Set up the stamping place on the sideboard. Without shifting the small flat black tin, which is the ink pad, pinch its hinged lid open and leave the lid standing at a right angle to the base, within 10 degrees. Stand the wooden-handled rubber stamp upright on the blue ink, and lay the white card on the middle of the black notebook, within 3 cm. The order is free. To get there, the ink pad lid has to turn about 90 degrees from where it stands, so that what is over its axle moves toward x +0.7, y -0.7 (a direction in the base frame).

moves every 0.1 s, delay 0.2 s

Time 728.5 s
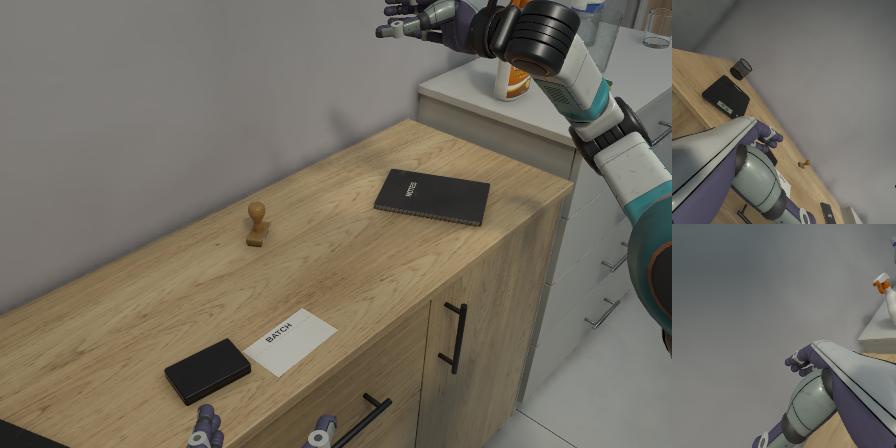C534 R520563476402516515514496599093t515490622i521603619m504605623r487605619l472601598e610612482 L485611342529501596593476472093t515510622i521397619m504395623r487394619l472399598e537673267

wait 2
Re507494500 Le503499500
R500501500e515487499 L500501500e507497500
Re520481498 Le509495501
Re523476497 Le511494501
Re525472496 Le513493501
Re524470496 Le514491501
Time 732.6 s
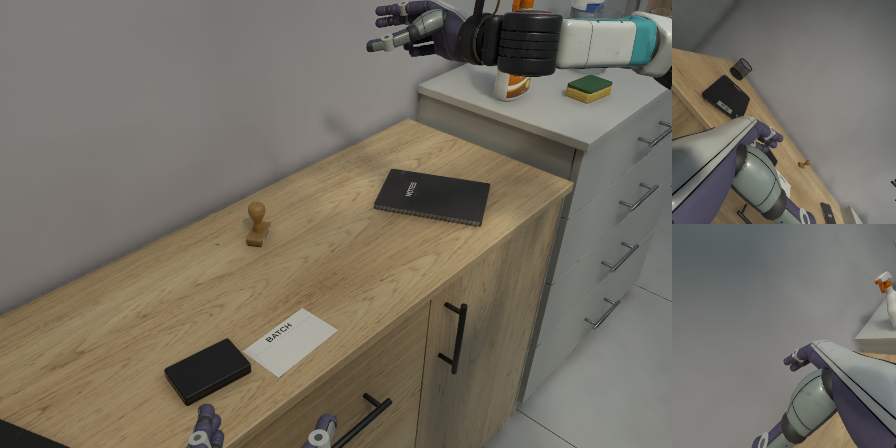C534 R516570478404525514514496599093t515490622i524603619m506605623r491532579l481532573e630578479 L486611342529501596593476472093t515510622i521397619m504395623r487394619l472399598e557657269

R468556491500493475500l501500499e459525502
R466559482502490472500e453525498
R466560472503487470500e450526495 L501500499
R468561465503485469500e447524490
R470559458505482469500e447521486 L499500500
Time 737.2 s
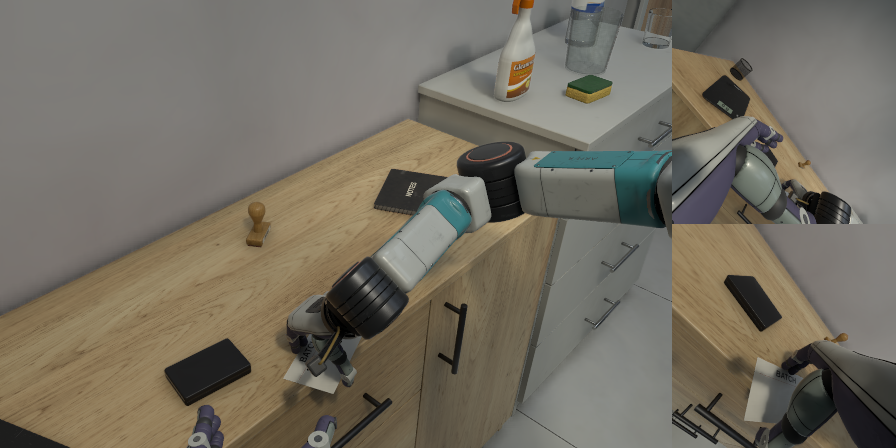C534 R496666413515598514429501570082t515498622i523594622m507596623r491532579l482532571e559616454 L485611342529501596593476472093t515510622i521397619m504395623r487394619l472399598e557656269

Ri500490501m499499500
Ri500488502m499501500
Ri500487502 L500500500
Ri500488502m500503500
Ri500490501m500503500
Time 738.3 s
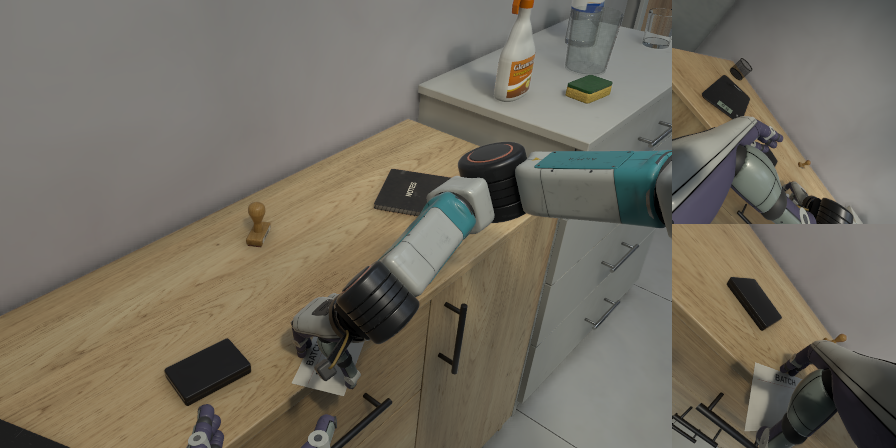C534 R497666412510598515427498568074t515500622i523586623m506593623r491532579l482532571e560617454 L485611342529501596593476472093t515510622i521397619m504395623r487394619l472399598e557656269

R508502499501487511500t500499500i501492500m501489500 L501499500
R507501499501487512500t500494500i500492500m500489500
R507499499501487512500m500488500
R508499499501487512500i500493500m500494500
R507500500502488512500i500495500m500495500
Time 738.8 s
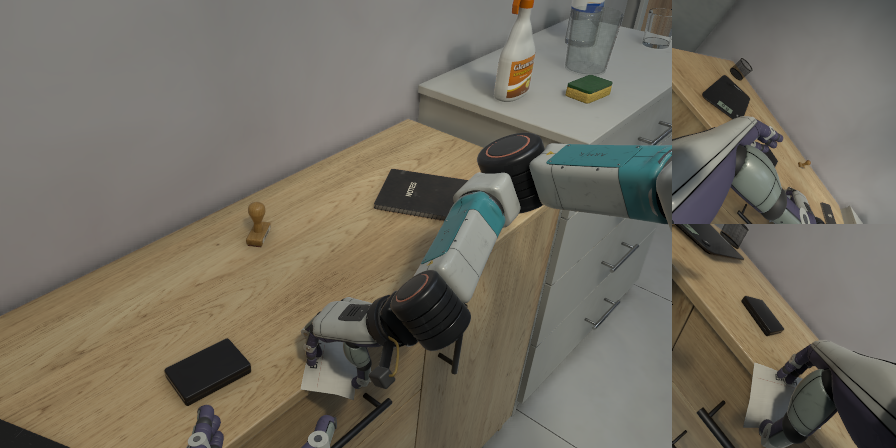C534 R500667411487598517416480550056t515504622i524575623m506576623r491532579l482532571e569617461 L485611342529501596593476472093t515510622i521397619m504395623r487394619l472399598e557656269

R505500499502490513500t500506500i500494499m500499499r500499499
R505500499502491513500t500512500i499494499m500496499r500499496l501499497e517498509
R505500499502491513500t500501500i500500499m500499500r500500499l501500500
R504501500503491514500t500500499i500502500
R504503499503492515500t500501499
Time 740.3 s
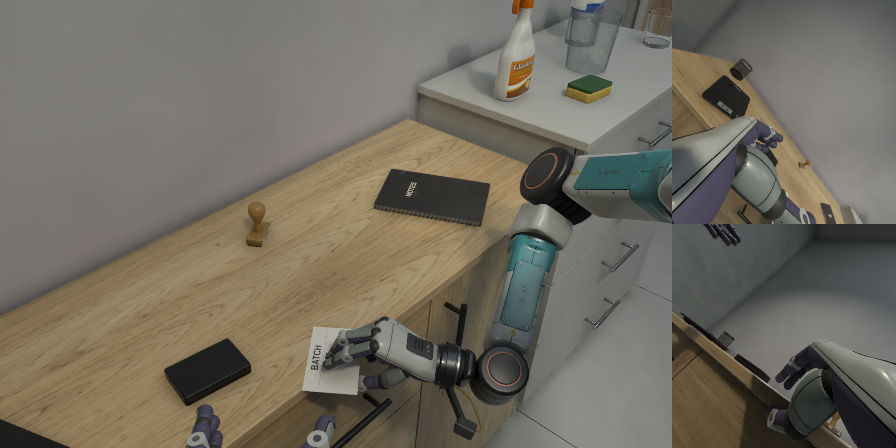C534 R503668411415550514451413509031t515522622i523568623m506568623r491531578l481532570e589626467 L485611342529501596593476472093t515510622i521397619m504395623r487394619l472399598e557656269

Rt500501500i500501500m500501500r500501500 L500499500
R499500499t500502500i500501500m500499500r500500499 L499500500
Rt500506499i500499500m500497500r500500497l501500499
Rt500502500m500498500r500500499l500500501
Rt500504500i500497500m500496500l500500501
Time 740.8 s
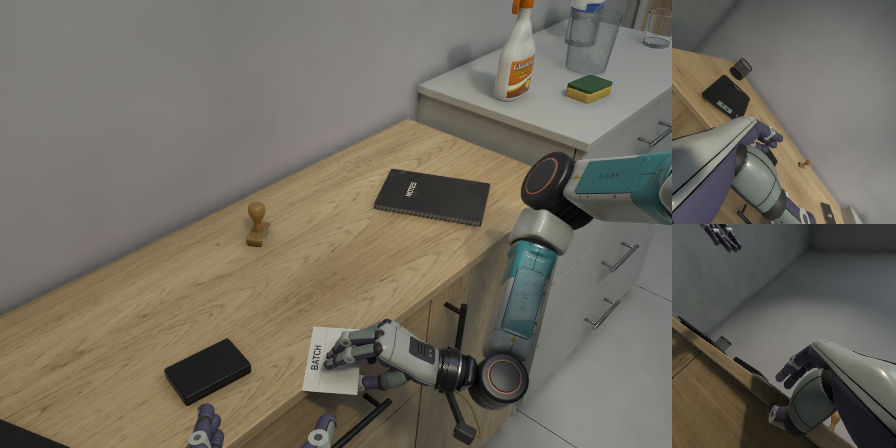C534 R503669411413547514454412508027t515526622i524569623m506568623r491531578l482532570e590628466 L486611342529501596593476472093t515510622i521397619m504395623r487394619l472399598e557656269

Ri500496500m500496500r500500501
Rt500503500
Rt500503500i500496500m500496500
Rt500503501i500496500m500496501
Rt500503500i500496499m500496500
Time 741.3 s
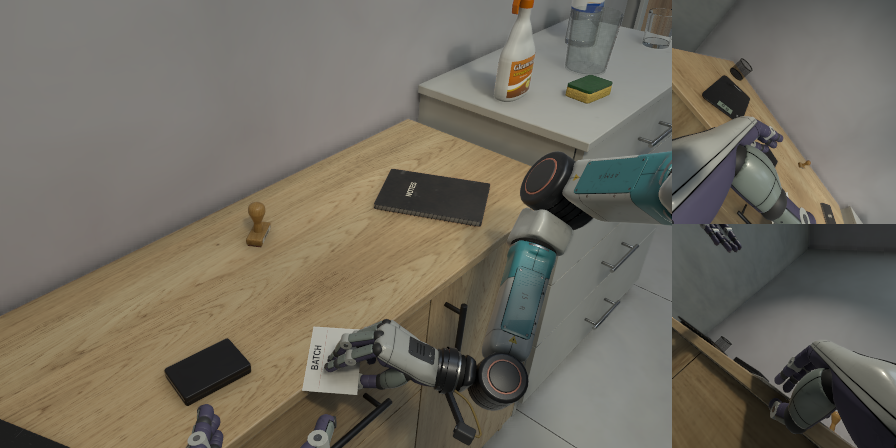C534 R503669411413547514454412508017t515531622i524564623m506562622r492531578l482532570e590628466 L485611342529501596593476472093t515510622i521397619m504395623r487394619l472399598e557656269

Rt499504500i500496499m500495500 L501499500
Rt499504500m500495500
Rt500504500i500499500m500495500
Rt500504500i500501500m500497500
Rt500505500m500500499 L500500500
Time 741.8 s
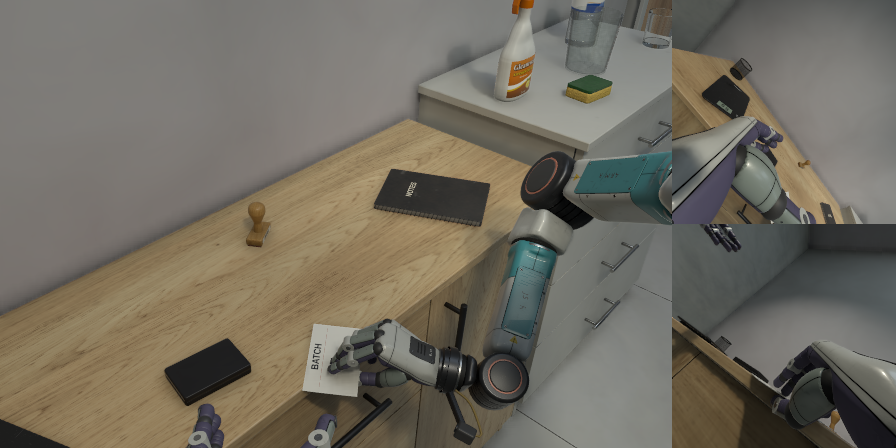C534 R503668411413547514454412508006t515536622i524559622m506556623r492531578l482532570e590628466 L486610342529501596593476472093t515510622i521397619m504395623r487394619l472399598e557656269

R500500500i500500501
hold
Rt500499500
Ri500498500
Ri500496499
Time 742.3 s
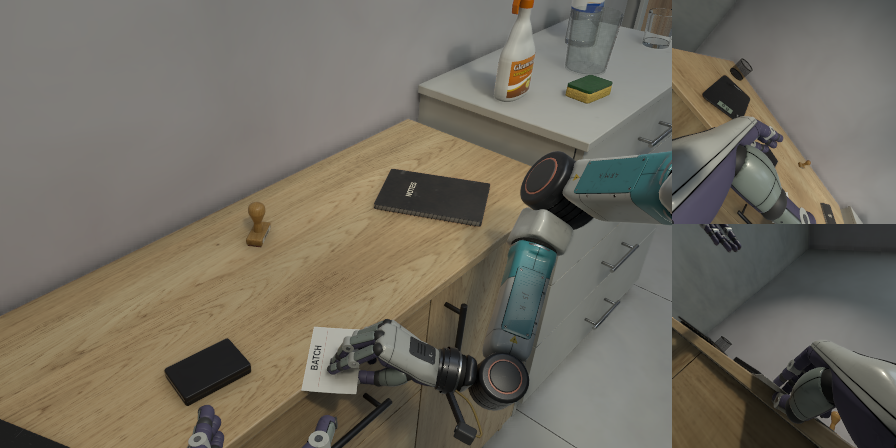C534 R503668411413547514454412507002t515541622i524560622m506557623r492531578l482532570e590628466 L486611341529501596593476472093t515510622i521397619m504395623r487394619l472399598e557656269

Ri500495499
Ri500496499
Ri500496499
Rt500503499i499500500
Rt501508497i499498500m500497499r500499497l501500498
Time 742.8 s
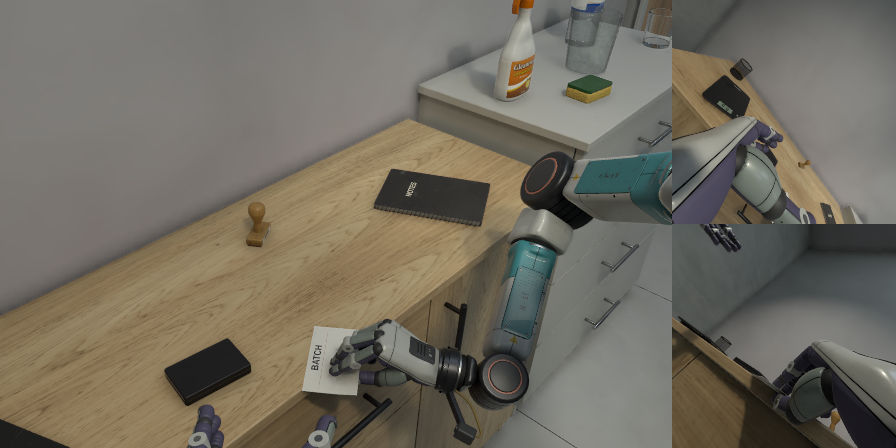C534 R503668411413547514454412508002t515539622i524555621m506556623r492531578l482532570e590628466 L486611342529501596593476472093t515510622i521397619m504395623r487394619l472399598e557656269

R500500500t502512495i499496499m500495498r500499496l502499496
Ri499495498m499494497r500499496
Ri499494498m499494497r500499496l502499496
Rr500499496l502499496
Rt501509497r500499496
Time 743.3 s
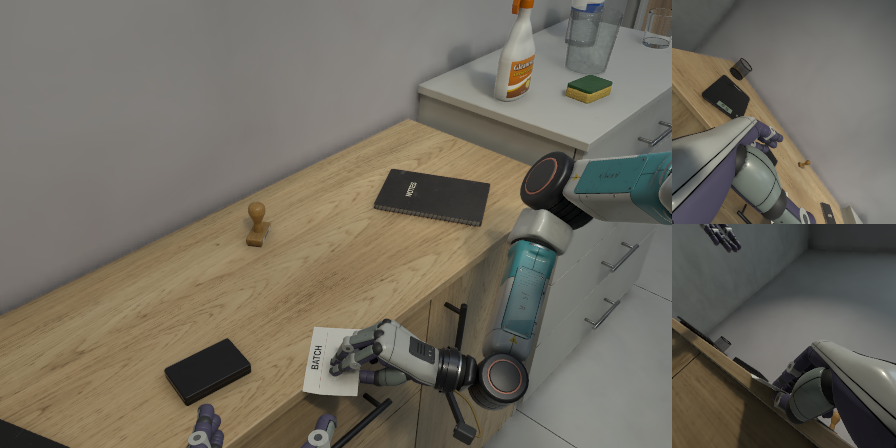C534 R503668411413547514454412508000t515542621i523554621m506556622r492530575l483531567e590628466 L485611342529501596593476472093t515510622i521397619m504395623r487394619l472399598e557656269

Rr500499496l501499496
Rr500499496l501500496
R500498500
R501489500499500498500r500499496l500500498
R501478501499501496500
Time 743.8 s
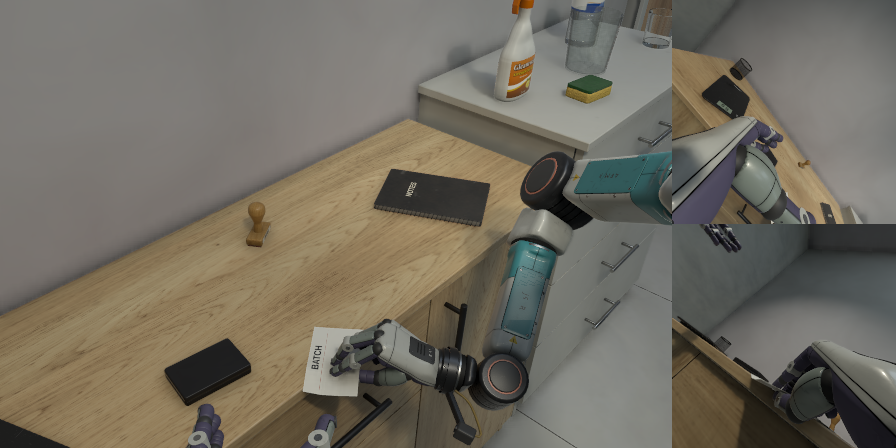C534 R503668411413547514454412508000t515542621i524554621m506555622r492529570l484530560e590628466 L485611342529501596593476472093t515510622i521397619m504395623r487394619l472399598e557656269

R501469504499503493500m500494498r500499496l500500498
R501464506498505490500e503478512
R501463507497506489500e501477511
R502464507497507489500e499479509
R501470506497506490500t501508497i499494498r500501498l500501500
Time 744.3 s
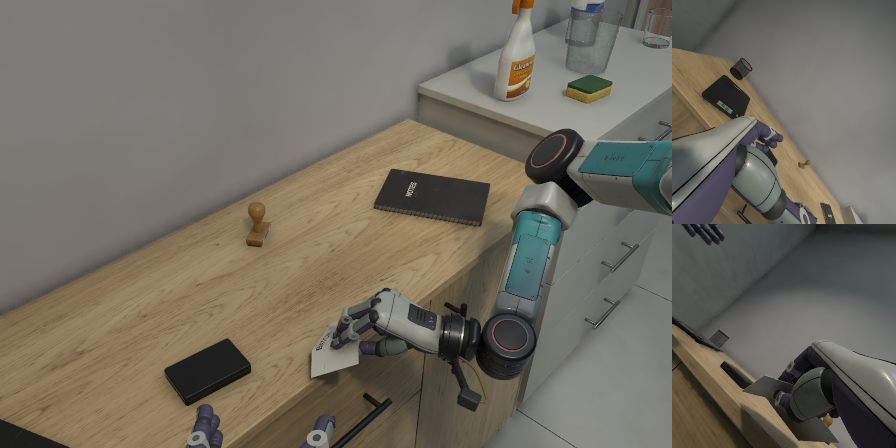C534 R504655413420558517444418513000t515544621i524553621m506554622r492528566l483530557e592620470 L485611342529501596593476472093t515510622i521397619m504395623r487394619l472399598e557656269

R500478505498504491500
R500488503
R500496501500501499500i498496499r499501498
hold
hold
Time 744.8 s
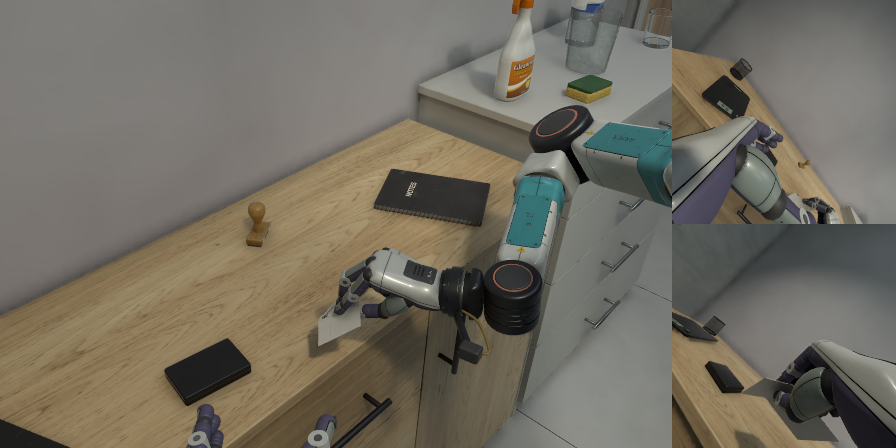C534 R505643416431569521434428520000t515543621i524552620m506553622r492528565l483531557e591612474 L485611342529501596593476472093t515510622i521397619m504395623r487394619l472399598e557656269

hold
hold
R502499500
hold
hold
hold
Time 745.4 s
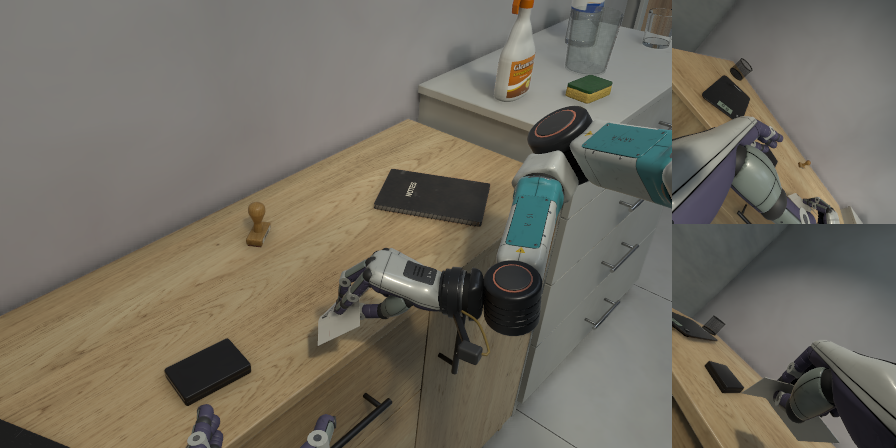C534 R505643416431569521434428521000t515543621i523552620m506553622r492529564l483531556e591612473 L485611342529501596593476472093t515510622i521397619m504395623r487394619l472399598e557656269

R505498512500502499500
R510496524500503499500
R514494536499504499500
R517493544499506499500
R519493547499507499500
R519494548499507499500
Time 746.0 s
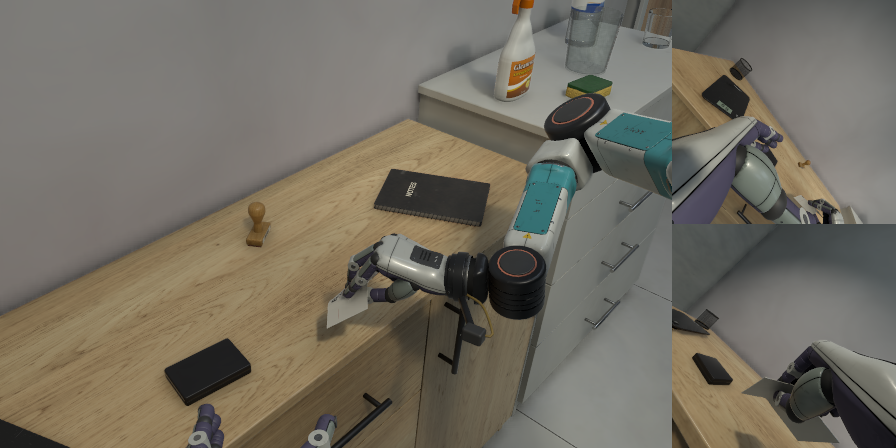C534 R508642426433570523434429524000t515543621i523552620m506553622r492529564l483531556e600607477 L486611342529501596593476472093t515510622i521397619m504395623r487394619l472399598e557656269

R518495549499506499500
R518495549499506498500
R518496549500507498500
R518497547500507499500
R519498547499506499500t500508497e530480494
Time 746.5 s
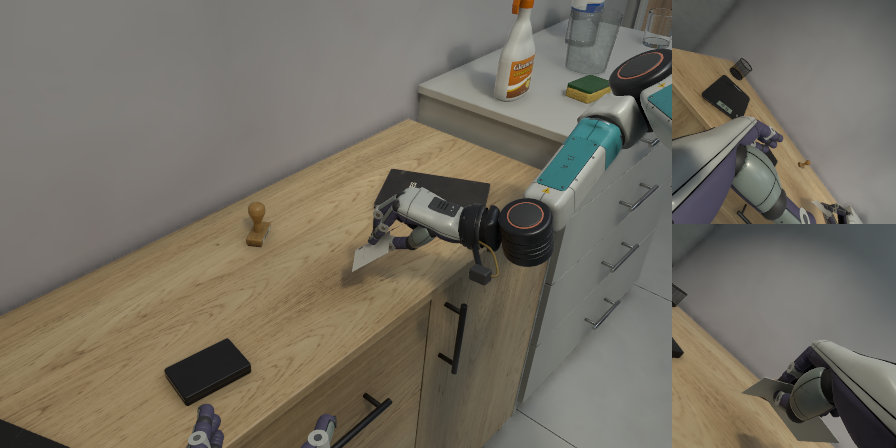C534 R518639453438573530436431533000t515543621i523552620m506553622r492529564l483531556e622591480 L485611342529501596593476472093t515510622i521397619m504395623r487394619l472399598e557656269

R519499547499506499500
R518500548499507499500
R518501547499507498500
R518500547499506498500
R519500548500506499500
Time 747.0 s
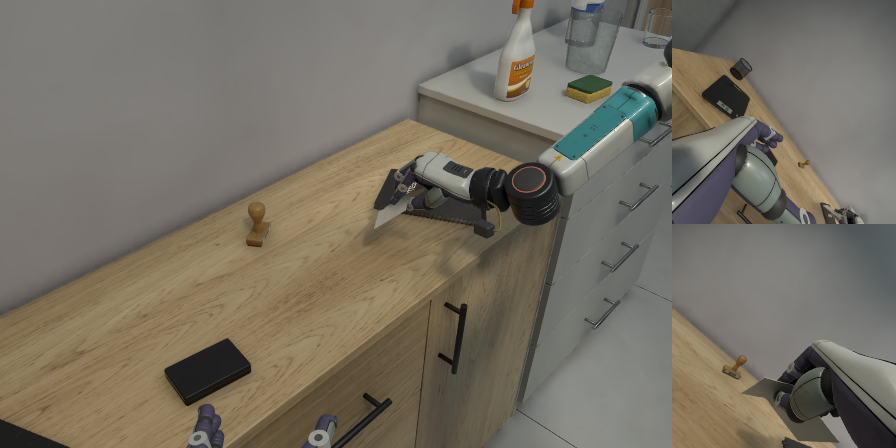C534 R528638479444574536439433542000t514543621i523552620m506553622r492529564l483531556e638579477 L486611342529501596593476472093t515510622i521397619m504395623r487394619l472399598e557656269

R519501549500507499500
R519502550499507499500
R518503549499507498500
R517504546499506498500
R514508538499505499500
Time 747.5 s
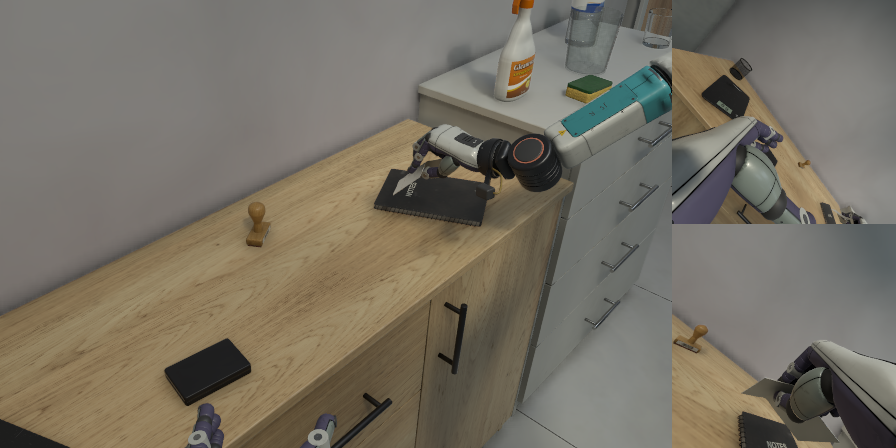C534 R539639506450576541443435550000t514543621i523552620m506553622r492529564l483531556e645574474 L485611342529501596593476472093t515510622i521397619m504395623r487394619l472399598e557656269

R510514528500504499500
R505521516500503499500
R502525506499501499500
R501523501
R501518500
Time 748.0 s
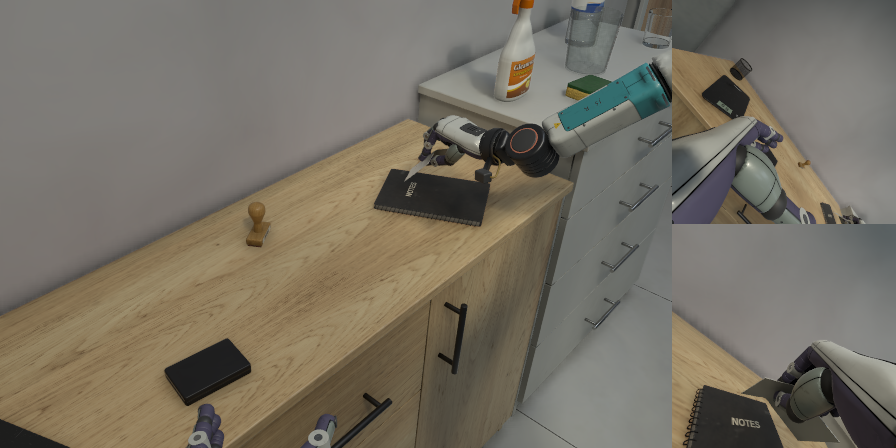C534 R545646525456578544445438556000t514543621i523552620m506553622r492529564l483531556e644576475 L486611342529501596593476472093t515510622i521397619m504395623r487394619l472399598e557656269

R500513499
R501508499
R500505500
R498502500
hold
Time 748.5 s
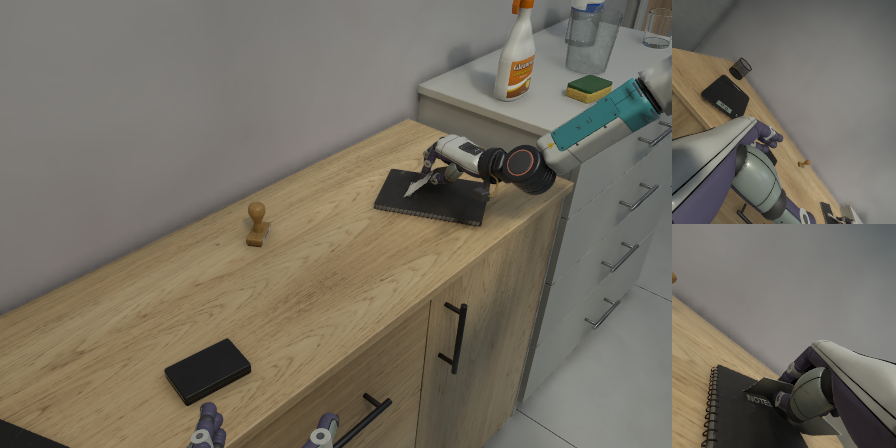C534 R546655525456579544445438557000t514543621i523552620m506553622r492529564l483531556e640579477 L486610342529501596593476472093t515510622i521397619m504395623r487394619l472399598e557656269

hold
Rt500506498i500497499r500500499
R501500500500500499500t500502499i500499499m500499499
R502501500499500499500t500499500i500501500m500501500r499500500l499500500
R502501500499501499500r499500500l499500500
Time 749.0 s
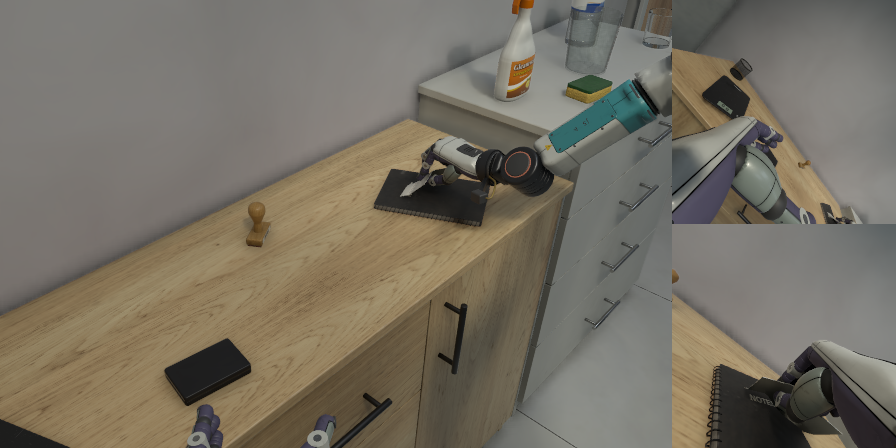C534 R545656525456579543445438556000t514543621i523552620m506553622r492529564l483531556e639580477 L485611342529501596593476472093t515510622i521397619m504395623r487394619l472399598e557656269

R501500500499501499500i500501500m500501500r500500499l501500500
R501500499499500499500t500500499m500501500r501500500l501500500
R502501499498500498500t500497500i500503501m500503500
R502502498497500498500t500492500i500507502m500507500r500500503l500500502
R503503496496500496500t501488500i500510502m500510500l500500508
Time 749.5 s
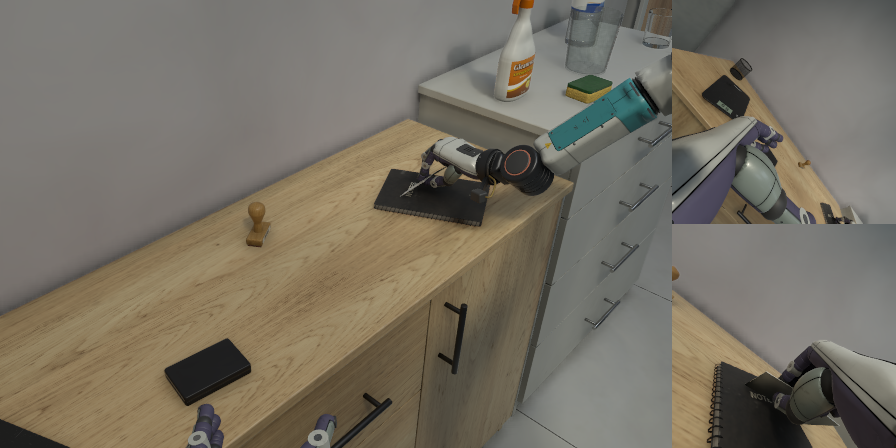C534 R546656525458580542444441558000t514541622i523554621m506556622r492529564l483531556e640579477 L485611342529501596593476472093t515510622i521397619m504395623r487394619l472399598e557656269

R505504494495500494500t501491500i500508501m500507500r499501509l500501510
R506506493493499494500l500500506
R508506493493500494500i501502500r500501504l500500506
R509504493494500494500m500501501r500501503l500501506
R508503492494500494500r500501503
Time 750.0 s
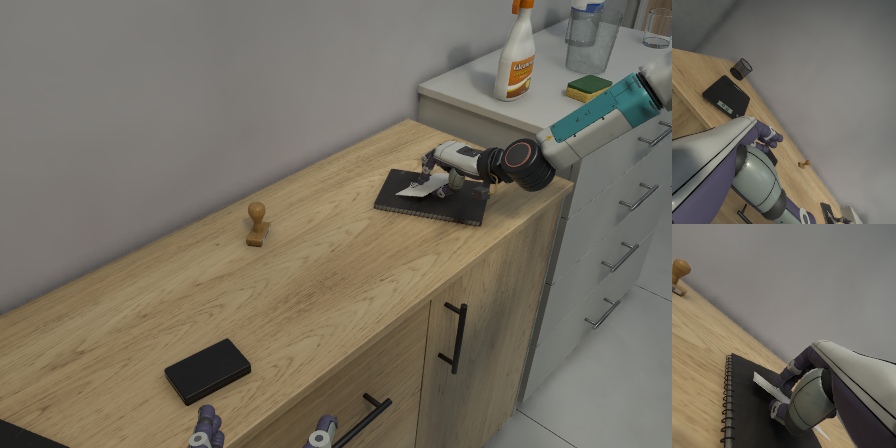C534 R548659522465587535439451562020t515530622i523564623m506565622r492529573l482531564e641577476 L486611342529501596593476472093t515510622i521397619m504395623r487394619l472399598e557656269

R507502493495500495500i500501500r500501503l500501502
R506502494496500496500t500499501r500501502l500501502
hold
R500501498
Rt500496502
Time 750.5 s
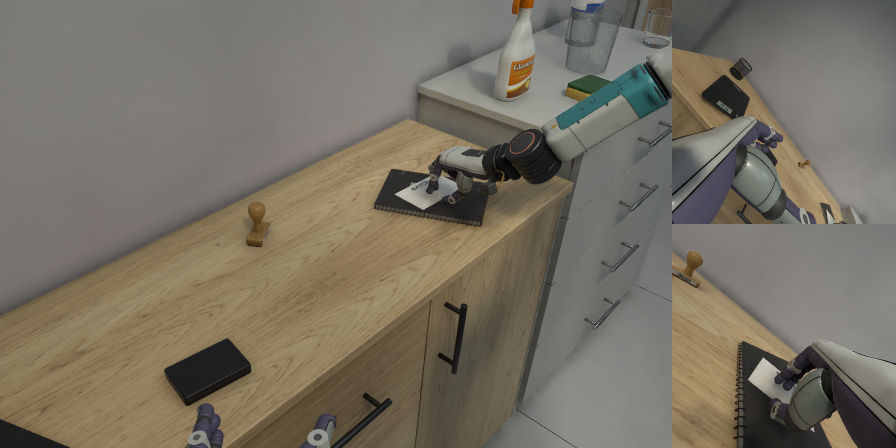C534 R552661518474593526435463567019t515531621i524566623m506566623r492531577l482532569e642573475 L485611342529501596593476472093t515510622i521397619m504395623r487394619l472399598e557656269

Rt500495502
R500501500
Rt500494501 Lr500501500
Rt500493501 Li501500500m501500500r500518503l500506503
Li502500500r501548496l501526507
Rt500493502 Lm502500500r502563476l507555495
